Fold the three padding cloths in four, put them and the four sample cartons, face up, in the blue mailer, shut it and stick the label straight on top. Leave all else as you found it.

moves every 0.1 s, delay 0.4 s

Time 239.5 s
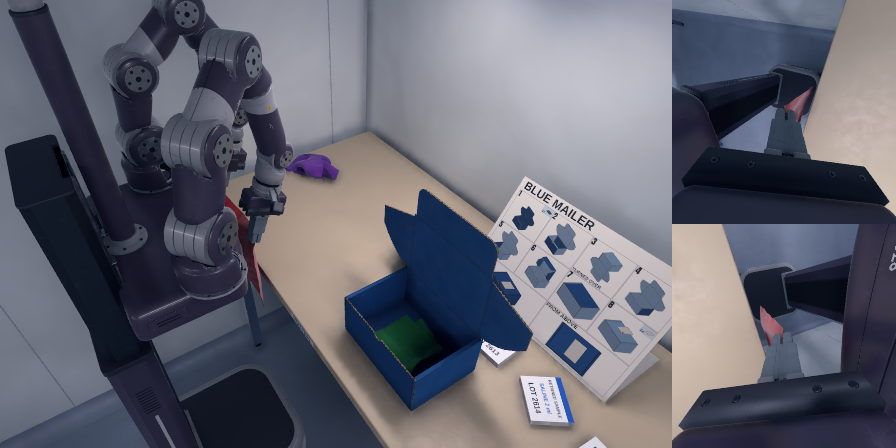C540 R442698468469593480422463450002e450578454 L412698515470593480578536551002e412576514

R521523513500500500500 L521523513
R524519515 L523520515
R526516517 L526516517
R527514519501500498500 L528513518501500498500
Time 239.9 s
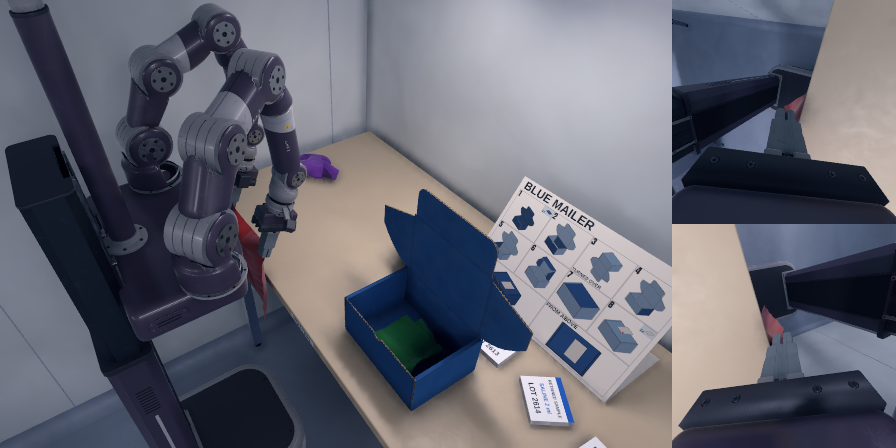C540 R446711471466592479423460450002e458592466 L416711518466592478577540550002e427590524

R528510519 L529510519
R529507519501500498500 L529507520501500498500
R530504520502500496500 L529504519502500497500
R531501521504500495500 L530501520503500495500
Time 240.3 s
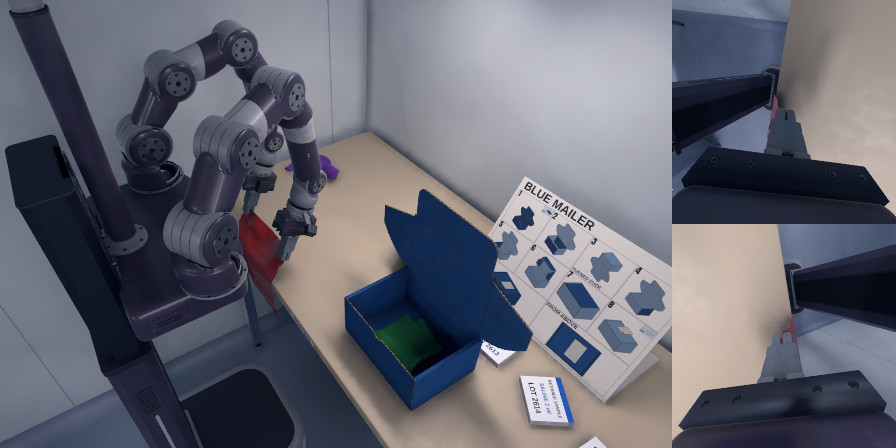C540 R458721479466591478423460450002e466602471 L428721525466591478576541550002e435600529

R530499520504500495500 L531499520504500494500
R531498520504500494500 L531499520505500494500
R531498521504500494500 L531499521505500494500
R531498521504501494500 L531498521504500494500
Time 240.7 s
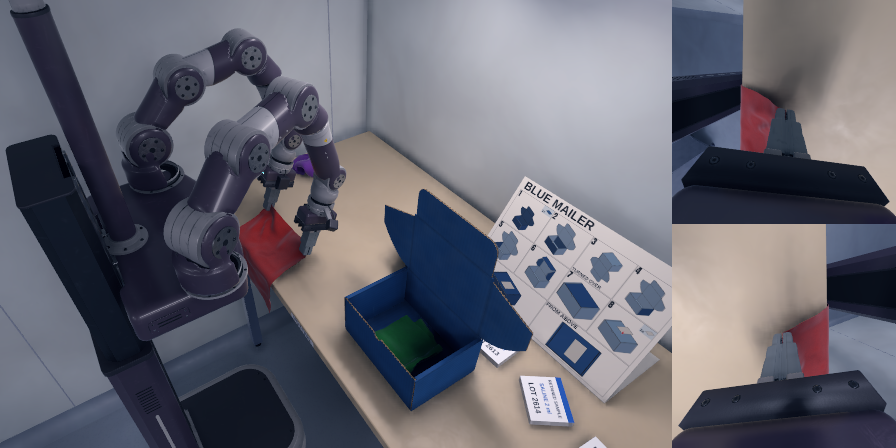C540 R470724486469593480422463450002e472608472 L440724533468593479578538550002e438606531

R531498521505500493500 L531497521504500493500
R531497521505500492500 L531497521505500493500
R531496521505500492500 L531497521505500493500
R531495521506500492500 L531496520506500492500
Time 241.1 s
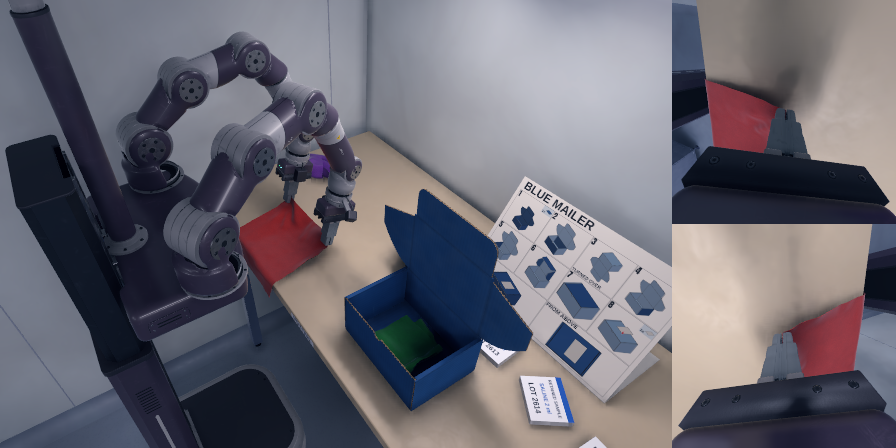C540 R486723497477596486419473448002e475611472 L456724543477596486581527552002e440608532

R531494521506500492500 L531494520506500491500
R530494520506500492500 L530494520506500492500
R524494516505500493500 L524494517505500493500
R517495511503500494500 L516496511503500495500
